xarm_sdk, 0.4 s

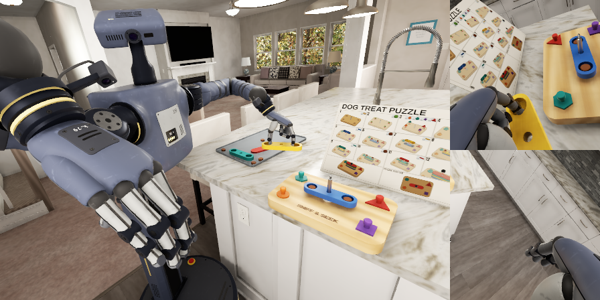R 366 -439 1233, 0 0 -100, 100 0 0, 96, tips 15 -12 123, 21 106 124, 4 106 125, -13 107 122, -28 104 102. L 448 251 1058, 0 -21 -98, -100 -1 0, 50, tips 15 -3 124, 15 -90 126, 7 -45 62, -10 -43 56, -22 -42 51. Base. Camera 540 -584 1409, -35 85 -40, 94 34 -9
right.set_servo_cartesian([366.3, -439.2, 1232.8, 180.0, 0.0, 90.0])
right.set_gripper_position(850)
right.move_thumb(14.9, -12.0, 123.1)
right.move_index(21.1, 105.6, 124.2)
right.move_middle(3.9, 106.3, 125.3)
right.move_ring(-12.5, 106.7, 121.6)
right.move_little(-28.2, 104.4, 102.2)
left.set_servo_cartesian([447.6, 251.1, 1058.4, 179.7, -12.0, -89.6])
left.set_gripper_position(439)
left.move_thumb(14.7, -3.2, 124.4)
left.move_index(14.8, -90.2, 125.6)
left.move_middle(6.7, -45.2, 62.5)
left.move_ring(-9.8, -43.1, 55.8)
left.move_little(-21.8, -41.8, 50.7)
base.move(0.0, 0.0, 0.0)

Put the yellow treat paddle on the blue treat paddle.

right.set_servo_cartesian([366.0, -439.4, 1232.7, 180.0, 0.0, 90.0])
left.set_servo_cartesian([515.9, 174.7, 1075.1, 180.3, -12.1, -99.7])
left.set_gripper_position(304)
left.move_thumb(15.7, -25.3, 123.4)
left.move_index(16.3, -68.9, 124.7)
left.move_middle(6.7, -44.8, 62.7)
left.move_ring(-9.9, -43.4, 55.7)
left.move_little(-21.3, -41.4, 51.5)
base.move(-0.1, 0.0, 0.0)
